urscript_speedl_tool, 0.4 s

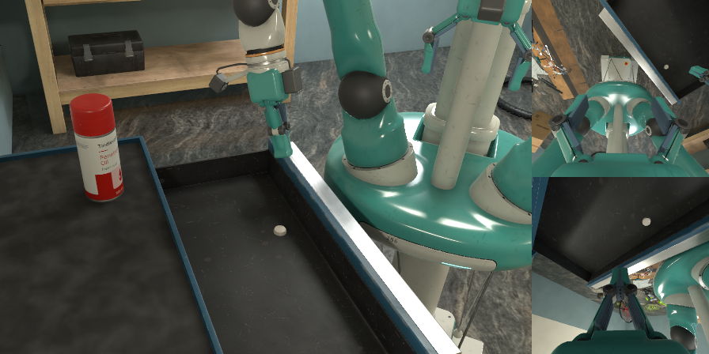R 47 454 743, 22 93 -28, 36 19 92, 0. L 278 277 645, 0 100 0, -91 0 41, 96. Camera 1521, 2 57 82, 100 -4 0

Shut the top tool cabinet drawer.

speedl(in_tool([-0.150, 0.073, 0.114, -0.28, 0.20, -0.61]), a=5) # right
rq_move(254) # right
speedl(in_tool([0.000, 0.000, 0.000, 0.00, 0.00, 0.00]), a=5) # left
rq_move(0) # left
